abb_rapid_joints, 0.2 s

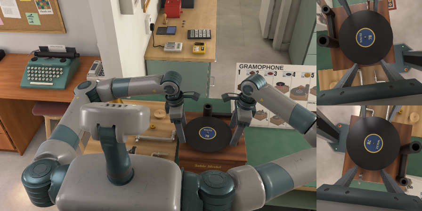R joints 77 66 -65 120 -82 96 -36, 498 -333 995, 0 18 -98, 100 0 0, 86. L joints 85 5 -77 102 -94 94 7, 498 -130 995, 0 -16 -99, -100 -1 0, 86. Torso joints 690. Base. Camera -389 -190 1940, 74 13 -66, 12 -99 -6
T_ROB_R: MoveAbsJ [76.9,65.6,-65.2,119.7,-82.4,95.7,-36.2], vmax, fine, tool0;
T_ROB_R: g_MoveTo 86.0;
T_ROB_L: MoveAbsJ [84.9,4.7,-76.6,102.2,-93.7,94.4,7.2], vmax, fine, tool0;
T_ROB_L: g_MoveTo 86.1;
Set_torso [689.6];
Set_base [0.0,0.0,0.0];

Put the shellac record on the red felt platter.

T_ROB_R: MoveAbsJ [76.3,65.7,-65.3,119.8,-82.8,94.8,-36.2], vmax, fine, tool0;
T_ROB_R: g_MoveTo 85.7;
T_ROB_L: MoveAbsJ [84.4,4.7,-76.7,102.2,-94.1,93.9,6.6], vmax, fine, tool0;
T_ROB_L: g_MoveTo 85.8;
Set_base [0.1,0.0,0.0];
